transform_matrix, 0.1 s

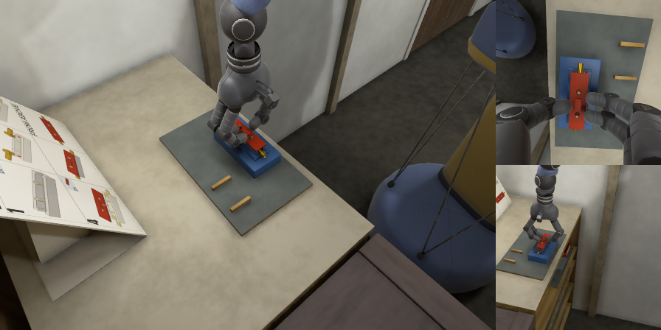R 802 -161 871, 1 0 -100, 97 25 1, 20, tips 0 -22 159, 15 21 160, -15 20 160. Base. Camera 998 319 1422, -23 -57 -79, -91 41 -2
matrix: -0.248 0.969 0.014 0.802 0.969 0.248 -0.002 -0.161 -0.006 0.013 -1.000 0.871; gripper: 0.020; thumb: 0.000 -0.022 0.159; index: 0.015 0.021 0.160; middle: -0.015 0.020 0.160
base: 0.000 0.000 0.000

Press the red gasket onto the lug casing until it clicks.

matrix: -0.248 0.969 0.014 0.802 0.969 0.248 -0.002 -0.161 -0.006 0.013 -1.000 0.878; gripper: 0.029; thumb: 0.000 -0.026 0.159; index: 0.015 0.024 0.160; middle: -0.015 0.024 0.160
